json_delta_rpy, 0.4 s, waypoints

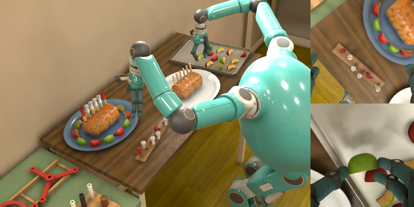R 519 -252 906, 0 0 -100, -31 -95 0, 38, tips 0 -28 145, 12 30 147, -12 24 146. L 437 449 1091, 18 11 -98, 75 -66 7, 126, tips 0 75 145, 12 -74 147, -12 -74 147. Base. Camera -395 1415 2048, 47 -64 -61, -83 -56 -6

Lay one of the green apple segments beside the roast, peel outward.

{"right": {"position": {"x": 15.8, "y": 135.1, "z": 17.9}, "rotation": {"roll": -0.2, "pitch": 0.0, "yaw": -14.7}, "grip": 0.19, "thumb": {"thumb_x": 0.0, "thumb_y": 5.5, "thumb_z": -1.2}, "index": {"index_x": 0.0, "index_y": -8.8, "index_z": -2.1}, "middle": {"middle_x": 0.0, "middle_y": -0.2, "middle_z": 0.1}}, "left": {"position": {"x": 0.0, "y": 0.9, "z": -0.4}}, "base": {"forward": -0.1, "left": -0.1, "turn_left": 0.0}}
